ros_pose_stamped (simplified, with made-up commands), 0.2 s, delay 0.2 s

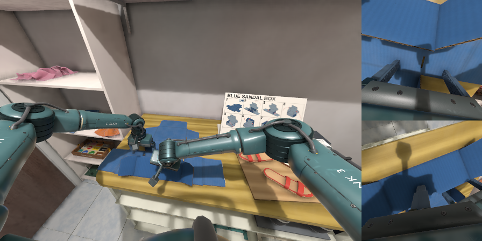R 429 139 57, 35 25 -90, -1 97 26, 0. L 520 280 15, 0 0 -100, -2 100 0, 110. Base. Head 9 35. Camera 114 13 540, 81 13 -58, 15 -99 0
right_pose: {position: {x: 0.4289, y: 0.1393, z: 0.0567}, orientation: {x: 0.020, y: 0.975, z: 0.131, w: 0.178}}
right_gripper: {position: 0.0000}
left_pose: {position: {x: 0.5196, y: 0.2803, z: 0.0148}, orientation: {x: -0.009, y: 1.000, z: 0.000, w: 0.002}}
left_gripper: {position: 0.1098}
base: {forward: 0.0000, left: 0.0000, turn_left: 0.000}
head: {pan: 0.154, tilt: 0.615}

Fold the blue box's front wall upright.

right_pose: {position: {x: 0.3752, y: 0.1295, z: 0.0993}, orientation: {x: 0.020, y: 0.977, z: 0.125, w: 0.172}}
left_pose: {position: {x: 0.5178, y: 0.2808, z: 0.0039}, orientation: {x: -0.002, y: 1.000, z: 0.002, w: -0.001}}
left_gripper: {position: 0.1100}
base: {forward: 0.0000, left: -0.0001, turn_left: 0.000}
